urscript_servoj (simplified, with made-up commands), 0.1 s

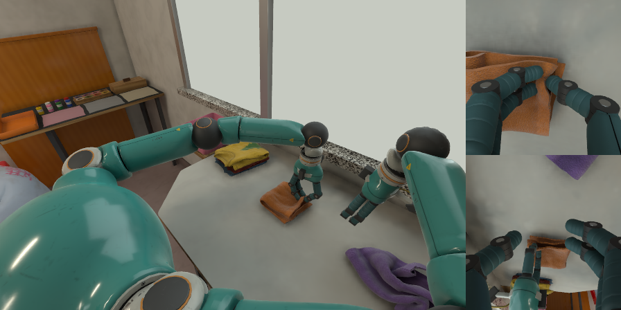R joints 115 83 -63 89 -68 87 29, 581 -263 134, 7 33 -94, -99 -9 -10, 49, tips 0 -33 145, 12 32 146, -12 33 146. L joints 134 13 -88 38 -76 89 -33, 607 -99 38, 0 3 -100, 6 -100 -3, 6, tips 0 12 144, 12 -9 145, -12 -13 146. Torso joints 274. Base. Camera 105 -405 598, 50 66 -56, 77 -64 -8
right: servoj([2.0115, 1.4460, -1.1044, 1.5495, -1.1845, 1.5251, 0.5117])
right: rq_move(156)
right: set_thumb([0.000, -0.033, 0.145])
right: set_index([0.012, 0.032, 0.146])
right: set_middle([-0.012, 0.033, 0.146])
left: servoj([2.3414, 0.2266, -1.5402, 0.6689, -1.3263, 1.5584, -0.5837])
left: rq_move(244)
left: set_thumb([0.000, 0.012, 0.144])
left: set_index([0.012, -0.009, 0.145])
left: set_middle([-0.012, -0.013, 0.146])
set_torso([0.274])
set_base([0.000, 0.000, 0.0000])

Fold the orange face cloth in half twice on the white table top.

right: rq_move(155)
right: set_middle([-0.012, 0.033, 0.147])
left: servoj([2.3364, 0.2267, -1.5396, 0.6702, -1.3282, 1.5487, -0.5842])
left: rq_move(255)
left: set_thumb([0.000, 0.010, 0.143])
left: set_middle([-0.012, -0.009, 0.145])
set_base([0.000, 0.000, 0.0001])
